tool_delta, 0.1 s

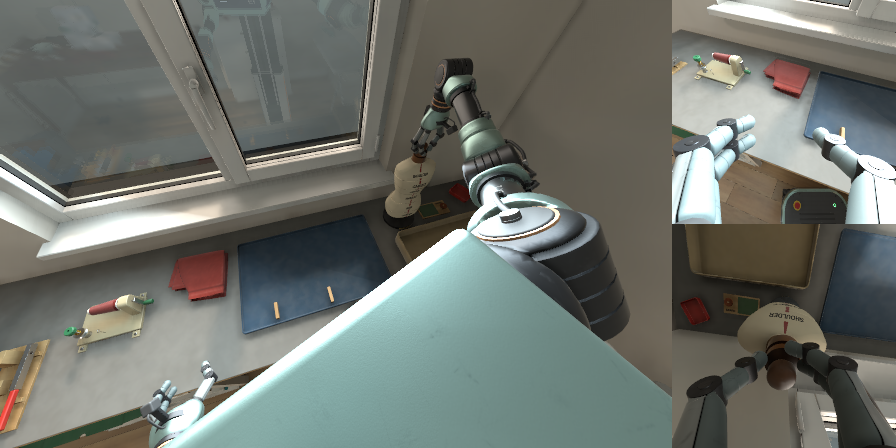R 305 508 653, 0 100 -1, -89 0 -46, 25, tips 0 -27 146, 12 9 146, -12 22 147. L -343 633 -3, -42 63 65, 84 -1 55, 63, tips 0 41 145, 12 -39 146, -12 -40 146. Base. Head -35 56. Camera 905, 0 83 56, 100 0 0

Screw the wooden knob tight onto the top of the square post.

R500499500500500557497t500500500i500495500m500500500 L500500500500500500501t500500500i500500500m500500500 B500500500
